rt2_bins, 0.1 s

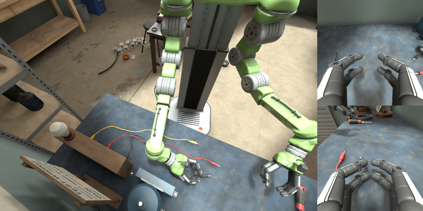R 670 18 828, 21 84 -49, 97 -25 0, 6, tips 18 -12 144, 18 9 143, -18 9 143, -18 -9 143. L 659 309 909, 76 -29 -58, -36 -93 0, 35, tips 18 26 147, 18 -26 147, -18 -26 146, -18 26 146. Base. Camera 793 -118 1594, -53 -14 -84, -20 98 -3

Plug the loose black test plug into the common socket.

0 126 127 127 128 128 128 215 128 124 130 128 135 131 128 135 131 128 121 131 128 128 128 128 128 128 183 128 128 128 128 128 128 128 128 128 128 128 128 128 128 128
